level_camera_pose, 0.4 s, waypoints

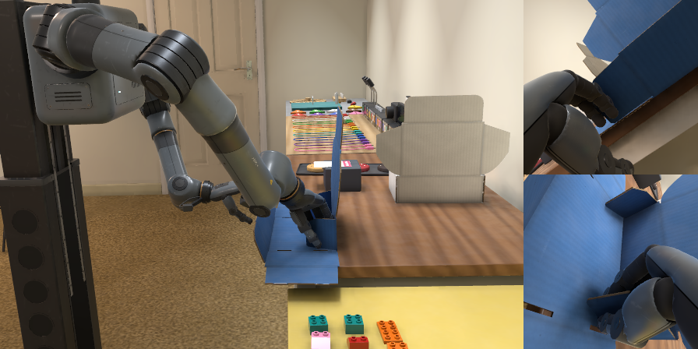R 111 447 1135, 37 92 -15, 42 -2 91, 0, tips 16 36 123, 24 50 123, 6 51 123, -13 52 119. L -32 466 1420, 71 70 -3, -70 71 4, 52, tips 17 -12 124, 27 -80 125, 6 -81 125, -16 -82 121. Base. Camera 1247, -1 25 97, 100 4 0
R528612534537592485542498591000t500500500i500500500m500500500r500500500 L492616605571570497430571504052t500500500i500500500m500500500r500500500 B500500500

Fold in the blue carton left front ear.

R527616533535593485542499591000t504515496i500495498m500498499r500502501 L503612601563578507423563492052
